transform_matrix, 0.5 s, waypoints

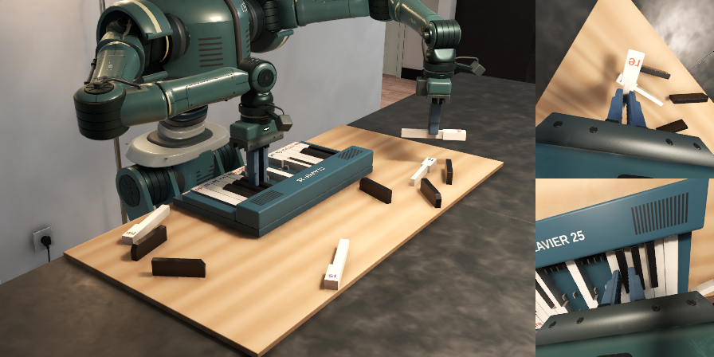R 365 -189 69, 3 -4 -100, -1 -100 3, 14. L 557 199 109, 0 1 -100, 48 -88 -1, 9. Base. Camera 1138 -1120 587, -57 72 -40, 78 62 -1
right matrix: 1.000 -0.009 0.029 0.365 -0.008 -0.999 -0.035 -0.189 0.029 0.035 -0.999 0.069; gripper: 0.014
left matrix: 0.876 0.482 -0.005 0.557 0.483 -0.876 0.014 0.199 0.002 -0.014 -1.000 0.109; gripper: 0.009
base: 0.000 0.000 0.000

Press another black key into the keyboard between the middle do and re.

right matrix: 0.999 0.035 0.032 0.371 0.036 -0.999 -0.034 -0.213 0.031 0.035 -0.999 0.094; gripper: 0.030
left matrix: 0.114 0.993 -0.001 0.476 0.993 -0.114 0.008 0.080 0.008 -0.002 -1.000 0.109; gripper: 0.000
